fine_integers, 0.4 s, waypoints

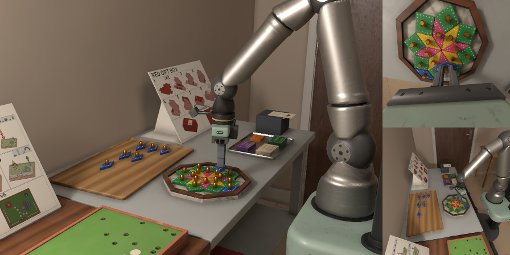R 398 -9 71, 1 0 -100, 30 -95 0, 12. Camera -93 1085 526, 46 -84 -28, -88 -48 1
39780,-900,7117,-31025,-4764,-105,1181

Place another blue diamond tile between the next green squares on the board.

34201,-2500,6115,-30862,-6053,-24,0
